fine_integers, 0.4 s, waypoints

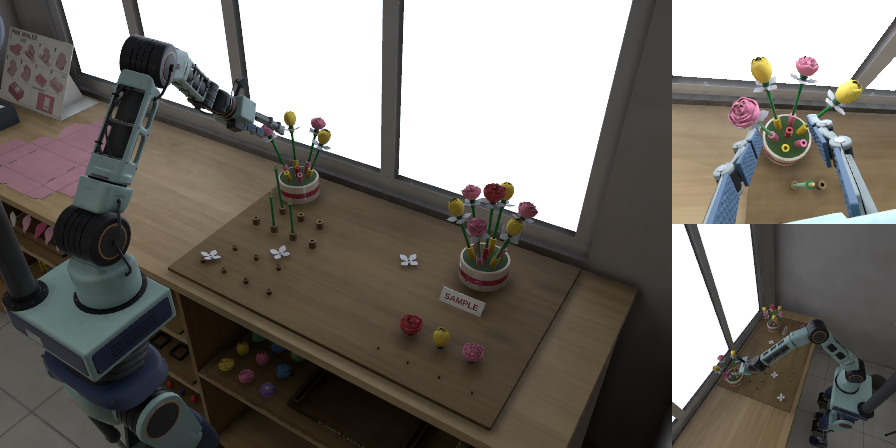R 736 148 267, 72 -10 -68, 16 -94 30, 63. Base. Camera -507 -971 1152, 65 47 -60, 56 -83 -3
73586,14757,26731,26669,3919,11187,6277,0,0,0

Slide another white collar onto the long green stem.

71878,4993,24665,27156,2789,11555,7991,14,18,-4
